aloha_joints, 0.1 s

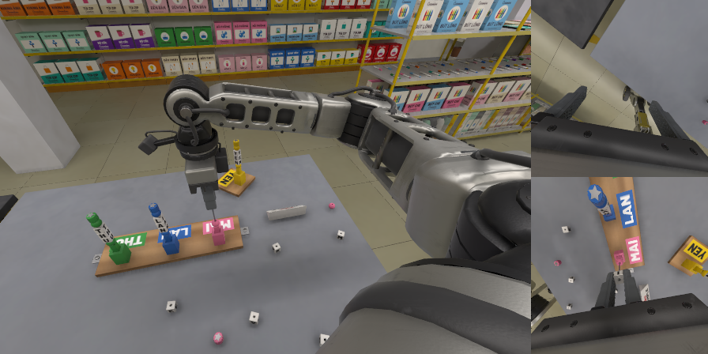R joints 76 43 -72 106 -98 100 -3, 430 -170 158, 0 0 -100, 90 -44 0, 15. L joints 102 78 -96 110 -85 95 -147, 385 371 202, 0 0 -100, 0 -100 0, 110. Torso joints 466. Base. Camera 106 -53 498, 59 -48 -65, -63 -78 0
[1.781, 1.353, -1.670, 1.919, -1.491, 1.655, -2.573, 1.00, 1.323, 0.746, -1.264, 1.852, -1.706, 1.749, -0.044, 0.14, 0.466, 0.000, 0.000, 0.000]

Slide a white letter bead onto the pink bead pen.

[1.781, 1.353, -1.670, 1.919, -1.491, 1.655, -2.573, 1.00, 1.267, 0.748, -1.295, 1.847, -1.765, 1.690, -0.055, 0.00, 0.466, 0.000, 0.000, 0.000]
